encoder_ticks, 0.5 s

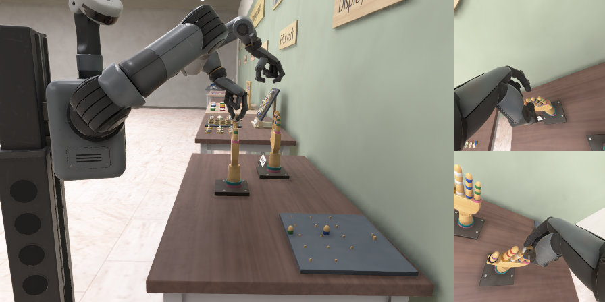R joints 126 25 -90 96 97 -96 130, 500 117 1014, 1 3 -100, 78 -63 -1, 3, tips 15 41 122, 25 60 124, 6 61 126, -14 43 56. L joints 98 65 -61 70 -98 85 -151, 654 194 1125, 0 0 -100, -100 -3 0, 14, tips 17 -25 107, 26 -68 110, 6 -44 75, -13 -40 67. Torso joints 511. Base. Camera 130 -974 1156, 29 93 -23, 96 -29 3
3486,2335,1024,3138,3157,953,3528,3,15,41,122,25,60,124,6,61,126,-14,43,56,3163,2789,1351,2845,930,3010,325,14,17,-25,107,26,-68,110,6,-44,75,-13,-40,67,511,0,0,2048

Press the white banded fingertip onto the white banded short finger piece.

3481,2329,1023,3132,3163,952,3518,0,17,49,119,24,56,123,6,57,124,-14,43,56,3164,2785,1350,2837,930,3010,321,14,17,-25,107,26,-67,109,6,-44,75,-13,-41,66,510,0,0,2048
